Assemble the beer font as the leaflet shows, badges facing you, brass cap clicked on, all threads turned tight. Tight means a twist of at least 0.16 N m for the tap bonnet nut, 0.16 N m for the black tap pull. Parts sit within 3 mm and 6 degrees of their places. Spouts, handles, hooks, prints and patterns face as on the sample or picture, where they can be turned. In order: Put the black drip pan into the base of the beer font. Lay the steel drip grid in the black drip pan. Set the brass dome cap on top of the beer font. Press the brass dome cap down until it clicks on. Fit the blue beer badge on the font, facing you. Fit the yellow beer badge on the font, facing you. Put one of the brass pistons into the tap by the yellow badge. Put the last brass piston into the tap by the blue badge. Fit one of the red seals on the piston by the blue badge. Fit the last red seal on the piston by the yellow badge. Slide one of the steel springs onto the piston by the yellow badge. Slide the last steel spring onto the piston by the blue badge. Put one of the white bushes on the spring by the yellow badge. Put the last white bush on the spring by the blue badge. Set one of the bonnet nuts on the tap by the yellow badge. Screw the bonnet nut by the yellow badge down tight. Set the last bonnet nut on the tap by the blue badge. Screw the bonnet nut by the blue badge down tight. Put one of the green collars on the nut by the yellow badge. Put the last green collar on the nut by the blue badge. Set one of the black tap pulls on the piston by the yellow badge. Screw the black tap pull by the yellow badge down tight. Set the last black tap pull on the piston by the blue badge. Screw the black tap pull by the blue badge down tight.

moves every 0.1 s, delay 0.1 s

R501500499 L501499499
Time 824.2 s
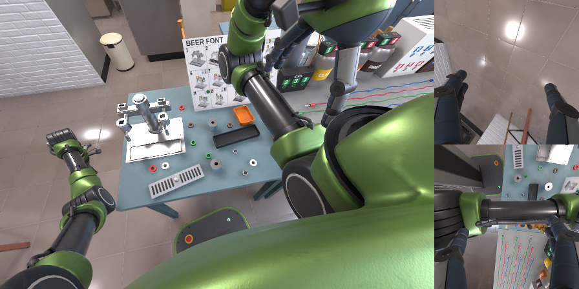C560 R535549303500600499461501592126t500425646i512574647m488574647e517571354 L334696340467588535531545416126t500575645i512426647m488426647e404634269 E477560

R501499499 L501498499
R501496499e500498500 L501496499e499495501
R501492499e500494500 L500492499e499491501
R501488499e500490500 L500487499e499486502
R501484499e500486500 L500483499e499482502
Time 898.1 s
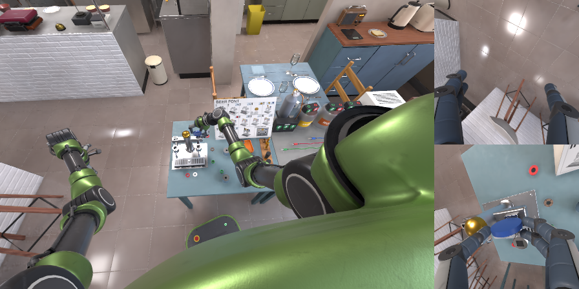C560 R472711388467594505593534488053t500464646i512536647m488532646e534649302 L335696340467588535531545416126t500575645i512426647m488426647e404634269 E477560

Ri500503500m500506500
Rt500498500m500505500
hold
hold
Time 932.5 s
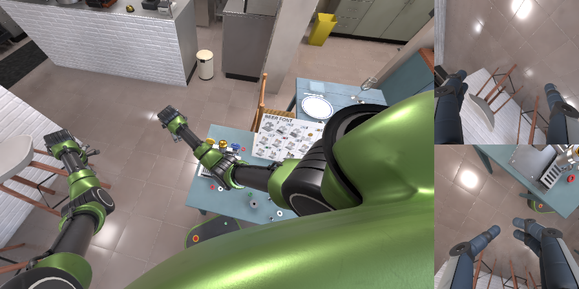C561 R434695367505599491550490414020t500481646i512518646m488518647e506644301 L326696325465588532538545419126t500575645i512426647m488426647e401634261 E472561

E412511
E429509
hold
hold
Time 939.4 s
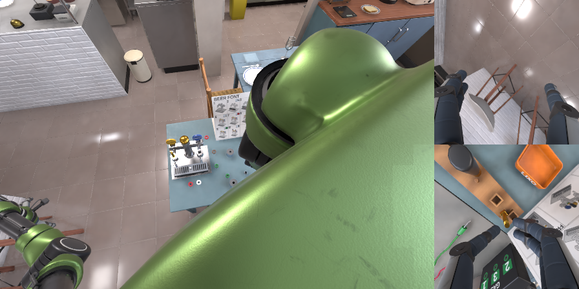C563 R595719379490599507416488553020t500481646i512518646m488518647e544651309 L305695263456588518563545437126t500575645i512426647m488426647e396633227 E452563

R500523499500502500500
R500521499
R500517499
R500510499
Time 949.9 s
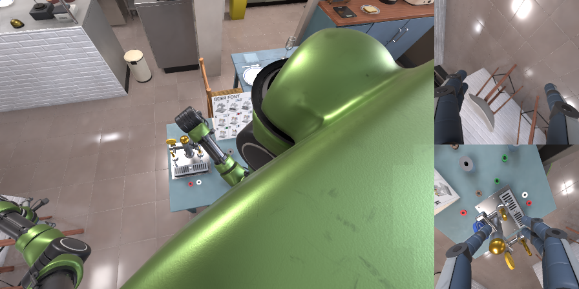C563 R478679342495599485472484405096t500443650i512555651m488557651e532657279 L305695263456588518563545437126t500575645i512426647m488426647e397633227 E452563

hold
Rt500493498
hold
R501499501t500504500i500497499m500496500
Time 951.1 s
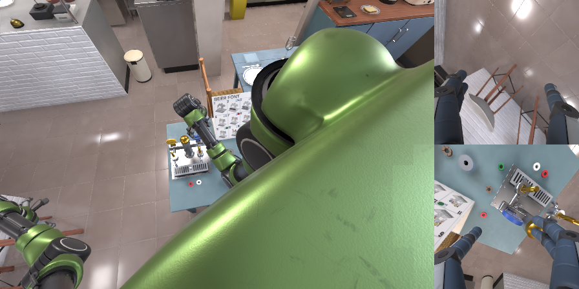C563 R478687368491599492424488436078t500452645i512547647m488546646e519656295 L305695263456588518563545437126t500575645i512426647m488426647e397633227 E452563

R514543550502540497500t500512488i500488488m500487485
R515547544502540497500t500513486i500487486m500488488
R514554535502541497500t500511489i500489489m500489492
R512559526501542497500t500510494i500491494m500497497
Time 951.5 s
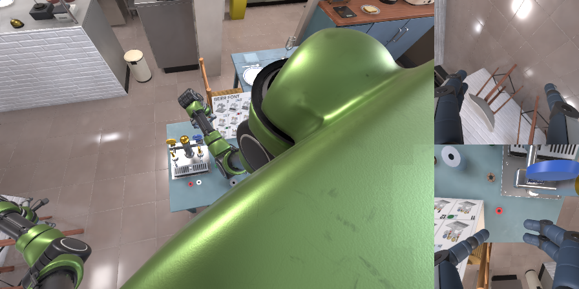C563 R483704384493600498402492479045t500468631i512531632m488530632e514652307 L305695263456588518563545437126t500575645i512426647m488426647e397633227 E452563

R509564514501542497500t500503498i500498498m500497499
R506565504500542497500i500499500
R503560495500541497500t500503499i500498500m500496499
R501551491499540498500t500502500m500498500
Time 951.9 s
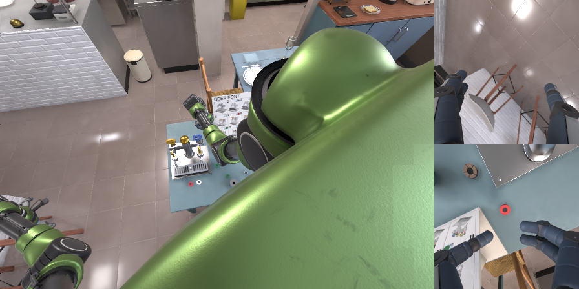C563 R485727387496600501404496529038t500472629i512527630m488527631e510647318 L305695263456588518563545437126t500575645i512426647m488426647e397633227 E452563

R501534491500532498500t500504499m500498499
R501519493500522499500t500500501i500500501m500500501
R501507496500511499500i500499500
hold
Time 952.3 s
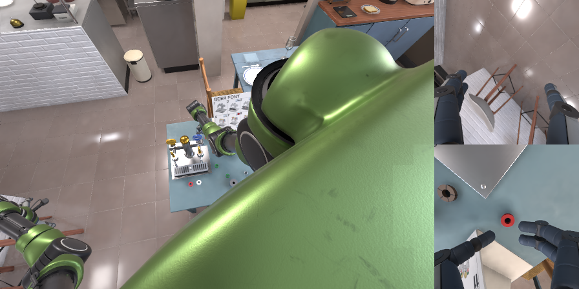C563 R485736385499600501418498557035t500474630i512526631m488526631e507644324 L305695263456588518563545437126t500575645i512426647m488426647e397633227 E452563

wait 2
Rm500500499
R500499500
R500501500500498501500
R498505500500496501500
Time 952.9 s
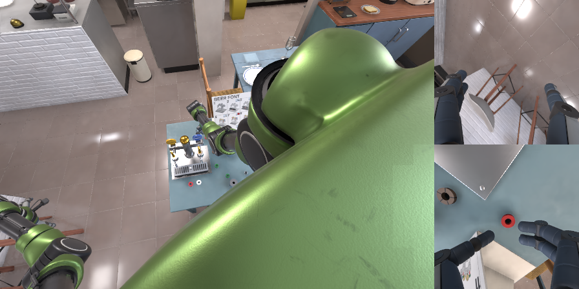C563 R485736385499600501418499558035t500473630i512525630m488525630e507644325 L305695263456588518563545437126t500575645i512426647m488426647e397633227 E452563

R498511499500494501500
R497518499500493500500
R498521500
R499520500501497500500
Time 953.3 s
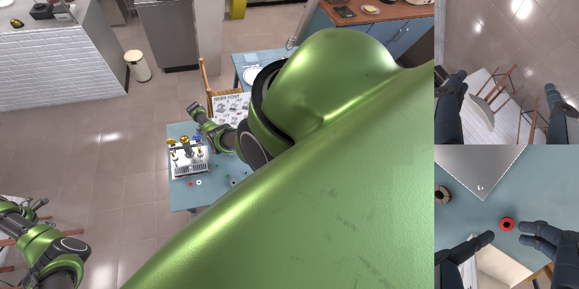C563 R484741385498600501415498552035t500473630i512525630m488526630e504641328 L305695263456588518563545437126t500575645i512426647m488426647e397633227 E452563

R500514499
R501507498
hold
hold
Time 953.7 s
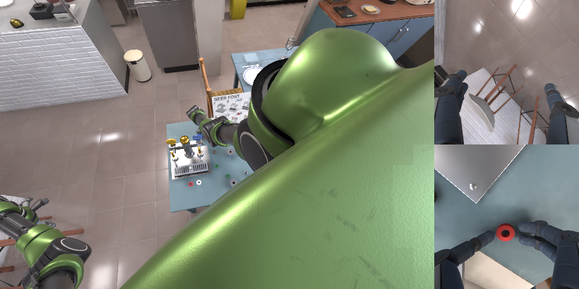C563 R484746385498600501414498551035t500473630i512525630m488526630e503638332 L305695263456588518563545437126t500575645i512426647m488426647e397633227 E452563

hold
R501499499
hold
hold
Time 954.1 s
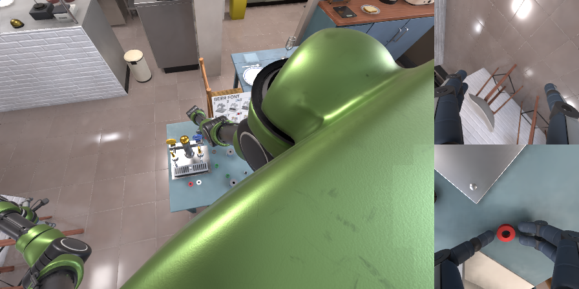C563 R484746385498600501414498551035t500473630i512525630m488526630e502637332 L305695263456588518563545437126t500575645i512426647m488426647e397633227 E452563

hold
Rt500501499
hold
R501498498
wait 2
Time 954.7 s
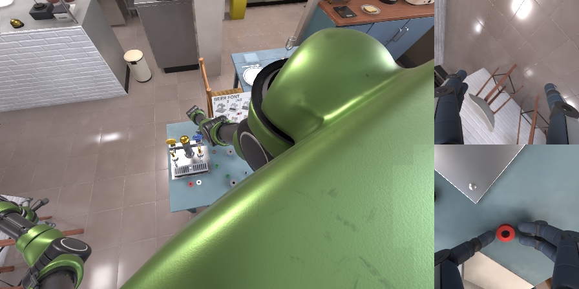C563 R484746385498600501414498551034t500474629i512525630m488526630e503638332 L305695263456588518563545437126t500575645i512426647m488426647e397633227 E452563

hold
Rt500504500i500496500m500496500
R502498498i500495500m500495500
Rt500504500i500495500
Rt500504500i500495500m500495500
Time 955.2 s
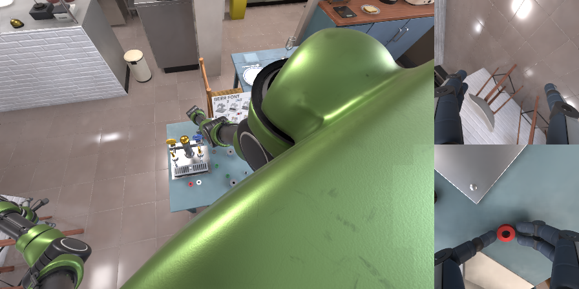C563 R484746385498600501414498551026t500478629i512521630m488522630e503639331 L305695263456588518563545437126t500575645i512426647m488426647e397633227 E452563

Rt500504500i500496500m500495500
R501499499t500501500i500499500m500499500
Rt500502499i500498499m500499499
Rt500501500i500499500m500499500
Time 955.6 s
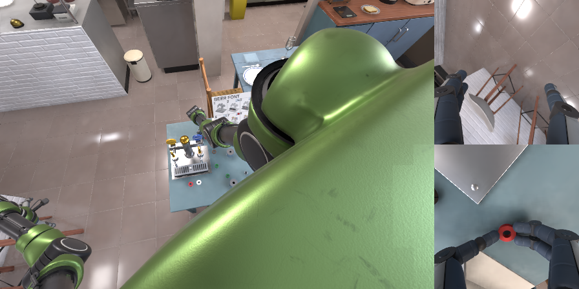C563 R484746385498600501414498551020t500481629i512518630m488518630e503638331 L305695263456588518563545437126t500575645i512426647m488426647e397633227 E452563

Rt500502500i500498500m500498500
Rt500502500
Rt500501501
Rt500501500i500499500
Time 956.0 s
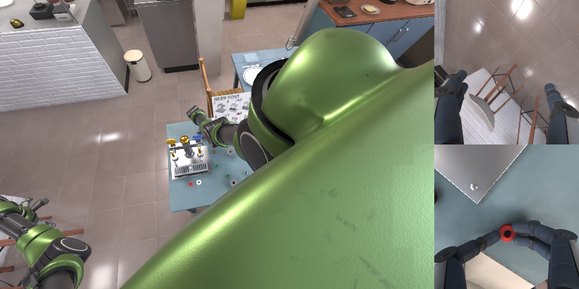C563 R484746385498600501414498551017t500483629i512516630m488517630e503638331 L305695263456588518563545437126t500575645i512426647m488426647e397633227 E452563

Rt500502499i500498499m500498499
Ri500498500m500498500
Rt500501500i500499500
hold
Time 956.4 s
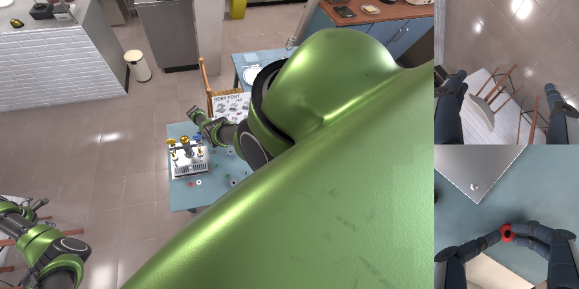C563 R484746385498600501414498551014t500484628i512515630m488516630e503638331 L305695263456588518563545437126t500575645i512426647m488426647e397633227 E452563

hold
R500493500500499501500
R497486502501498502500
R487477508504494504500
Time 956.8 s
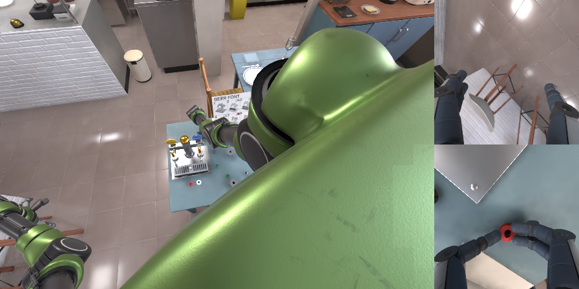C563 R484744385497600502413497550014t500484629i512515630m488516630e504640329 L305695263456588518563545437126t500575645i512426647m488426647e397633227 E452563

R476470515507489506500
R467462519510483509500
R462455518512479510500
R462448511513476510500
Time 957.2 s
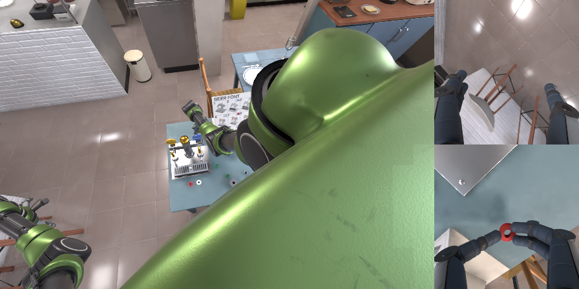C563 R472730392485598512406482529014t500484629i512515630m488515630e506645321 L305695263456588518563545437126t500575645i512426647m488426647e397633227 E452563

R463444503513474509500
R468442493512472507500
R473441484512471506500
R480442473511470503500
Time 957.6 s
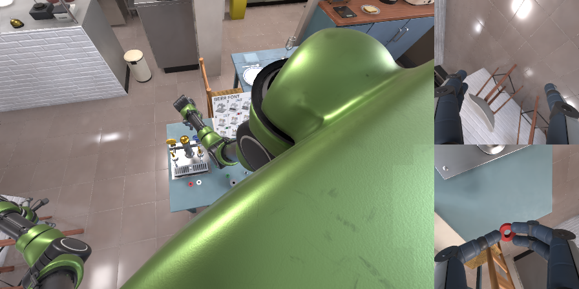C563 R461712391473595518404473498014t500484629i512515630m488515630e509650310 L305695263456588518563545437126t500575645i512426647m488426647e397633227 E452563

R487445463510469501500
R496451454508468497500
R504458447506468495500
R513467443504468492500
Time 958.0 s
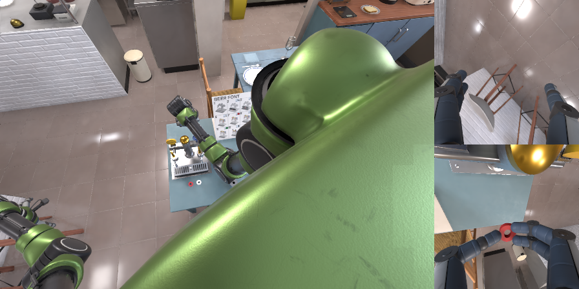C563 R458693375468593516413478456014t500484629i512515630m488515630e516655297 L305695263456588518563545437126t500575645i512426647m488426647e397633227 E452563

R520475441502468489500
R528484441500469486500
R533492442498470483500
R537499446497473482500
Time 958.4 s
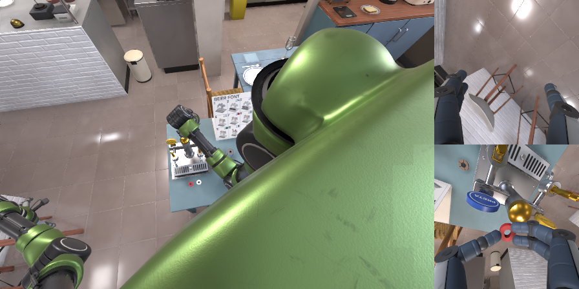C563 R467687354481598506433491426014t500484629i512515630m488515630e526657284 L305695263456588518563545437126t500575645i512426647m488426647e397633227 E452563

R538503452496476482500
R532506464496482485500
R523506476496487489500
R512505488
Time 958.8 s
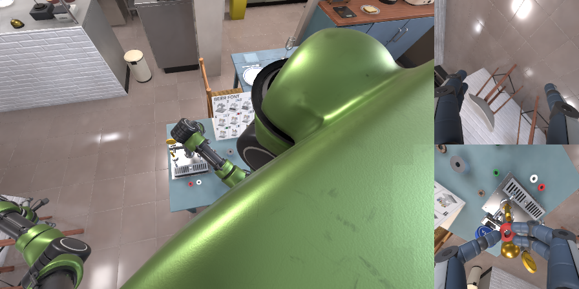C563 R477689343496600500448498415014t500484629i512515630m488515630e535657277 L305695263456588518563545437126t500575645i512426647m488426647e397633227 E452563

hold
hold
hold
hold
hold
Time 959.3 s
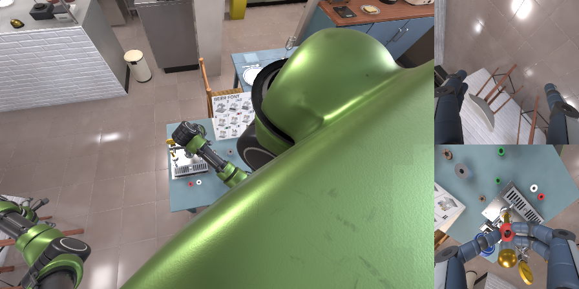C563 R478689341498600499450498413014t500484629i512515630m488515630e536657276 L305695263456588518563545437126t500575645i512426647m488426647e397633227 E452563

hold
R501500501
hold
hold
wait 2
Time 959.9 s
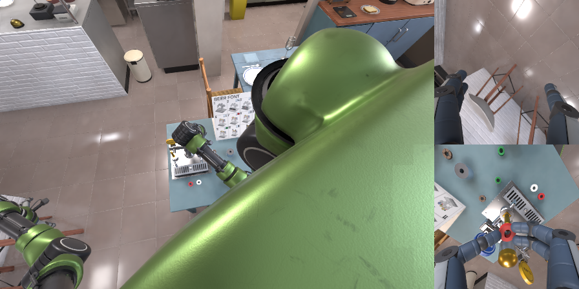C563 R478690342498600498450498413014t500484629i512515630m488515630e536657276 L305695263456588518563545437126t500575645i512426647m488426647e397633227 E452563

R502501499500500499500
R502504499
R501507499
R501510499
R501517499
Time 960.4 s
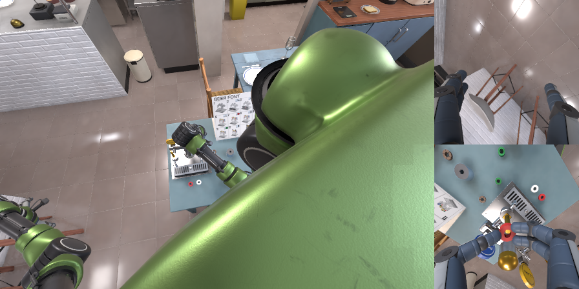C563 R478692341499600498450498413014t500484629i512515630m488515630e537657276 L305695263456588518563545437126t500575645i512426647m488426647e397633227 E452563

R501525499
R501532499
R501532500
R501527500
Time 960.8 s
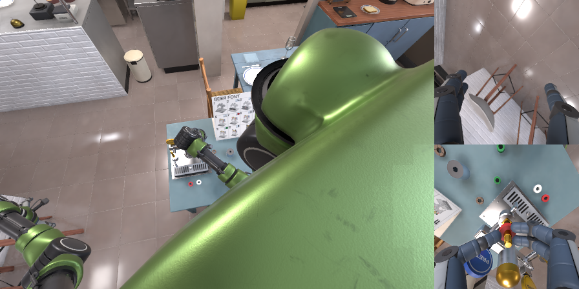C563 R478702341499600498450498413014t500484629i512515630m488515630e538656275 L305695263456588518563545437126t500575645i512426647m488426647e397633227 E452563

R501520500
R501511500
hold
hold
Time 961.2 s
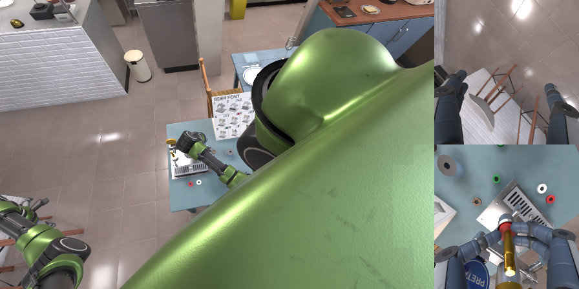C563 R478707341499600498450498413014t500484629i512515630m488515630e538656274 L305695263456588518563545437126t500575645i512426647m488426647e397633227 E452563

hold
R501500499
hold
Rt500499500i500501500m500501500
R501499500t500497501i500503501m500503501
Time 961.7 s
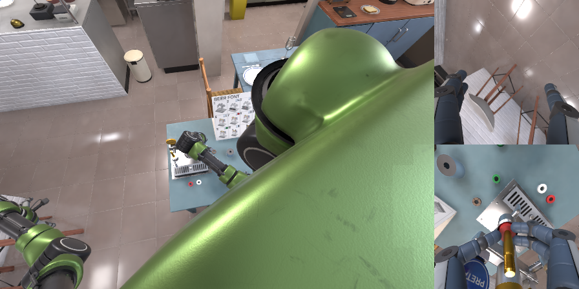C563 R478707341499600498450498413014t500483629i512515630m488515630e539656274 L305695263456588518563545437126t500575645i512426647m488426647e397633227 E452563

Rt500494501i500507501m500506501
Rt500493500i500508500m500508500
Rt500494500m500506500
hold
